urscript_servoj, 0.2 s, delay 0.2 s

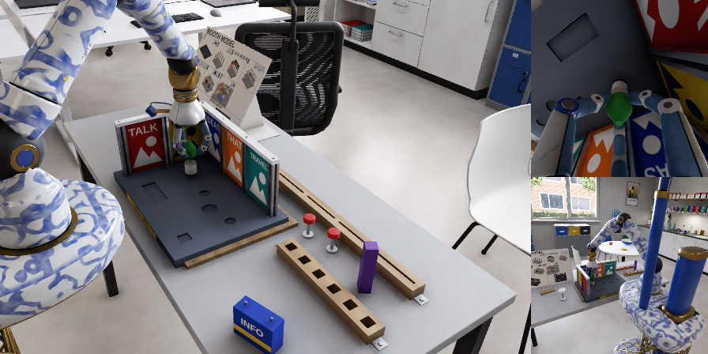R joints -19 40 13 100 -12 42 8, 480 231 100, 0 0 -100, 86 51 0, 30, tips 0 -23 146, 20 12 146, -20 11 146. Torso joints 575. Base. Camera 42 -822 735, 46 71 -54, 85 -53 2
servoj([-0.3378, 0.6955, 0.2203, 1.7470, -0.2159, 0.7262, 0.1334])
rq_move(201)
set_thumb([0.000, -0.023, 0.146])
set_index([0.020, 0.012, 0.146])
set_middle([-0.020, 0.011, 0.146])
set_torso([0.575])
set_base([0.000, 0.000, 0.0000])

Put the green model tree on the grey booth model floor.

servoj([-0.3440, 0.7183, 0.2130, 1.7500, -0.2220, 0.6979, 0.1394])
rq_move(227)
set_thumb([0.000, -0.013, 0.143])
set_index([0.009, 0.004, 0.141])
set_middle([-0.009, 0.003, 0.141])
